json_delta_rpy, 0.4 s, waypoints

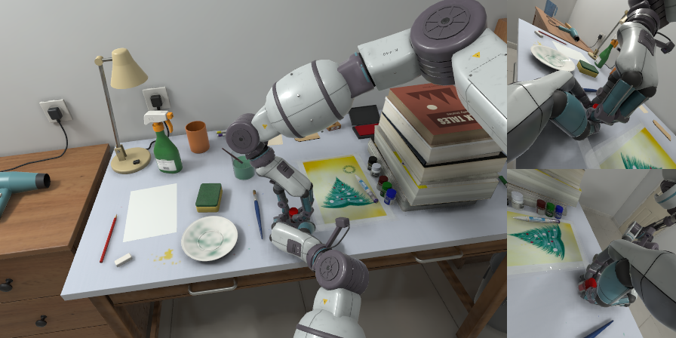R 685 -335 45, 1 1 -100, -100 -8 -1, 13, tips 17 42 152, 35 75 154, 9 75 154. L 683 -332 16, 45 -78 -42, -87 -50 0, 11, tips 23 -35 153, 24 -76 154, 9 -56 79. Camera 327 188 713, 53 -57 -63, -77 -63 -8

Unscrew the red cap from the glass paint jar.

{"right": {"position": {"x": 0.1, "y": 1.4, "z": -4.2}, "rotation": {"roll": -0.2, "pitch": 0.0, "yaw": 3.6}, "grip": 0.00, "thumb": {"thumb_x": 11.5, "thumb_y": 27.1, "thumb_z": -10.1}, "index": {"index_x": -4.2, "index_y": -11.8, "index_z": -3.6}, "middle": {"middle_x": -0.7, "middle_y": -14.6, "middle_z": -6.8}}, "left": {"position": {"x": 2.0, "y": -2.6, "z": -1.3}, "rotation": {"roll": 0.1, "pitch": 0.2, "yaw": -0.4}, "grip": 0.00, "thumb": {"thumb_x": 2.7, "thumb_y": -27.8, "thumb_z": -9.6}, "index": {"index_x": 4.9, "index_y": 28.6, "index_z": -11.8}, "middle": {"middle_x": 0.0, "middle_y": 0.0, "middle_z": 0.1}}}
